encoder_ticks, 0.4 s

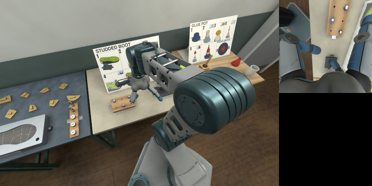R joints -54 0 -11 127 0 64 50, 309 342 954, 0 -1 -100, 100 6 0, 44, tips 0 -29 128, 124 0 138, 0 34 133, -124 0 138. Torso joints 535. Base. Head 25 57. Camera 3 193 1493, 49 23 -84, 43 -90 0
1434,2045,1926,3494,2052,2778,2620,44,0,-29,128,124,0,138,0,34,133,-124,0,138,535,0,0,2048,2336,2702

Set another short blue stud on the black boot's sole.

1440,1892,2092,3467,2050,2634,2210,31,0,-23,127,123,0,139,0,25,127,-123,0,138,535,0,0,2048,2336,2702
